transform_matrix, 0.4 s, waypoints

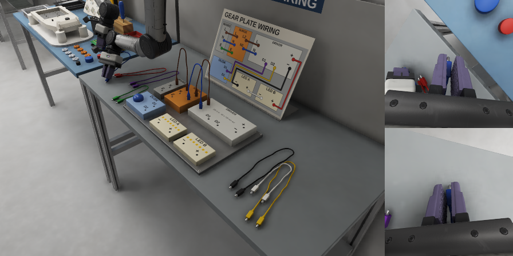R -61 101 32, -57 -26 -78, -42 91 0, 11. L 4 267 111, -42 6 -91, 77 55 -32, 11. Base. Camera -530 -1159 714, 48 62 -62, 78 -62 -1
right matrix: -0.705 -0.425 -0.568 -0.061 -0.333 0.905 -0.264 0.101 0.626 0.003 -0.780 0.032; gripper: 0.011
left matrix: -0.479 0.772 -0.417 0.004 0.834 0.548 0.057 0.267 0.273 -0.320 -0.907 0.111; gripper: 0.011
base: 0.000 0.000 0.000

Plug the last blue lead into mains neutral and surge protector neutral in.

right matrix: -0.816 -0.482 -0.320 -0.048 -0.449 0.876 -0.177 0.101 0.366 -0.001 -0.931 0.080; gripper: 0.000
left matrix: -0.646 0.763 -0.029 -0.001 0.761 0.640 -0.111 0.249 -0.066 -0.094 -0.993 0.134; gripper: 0.000
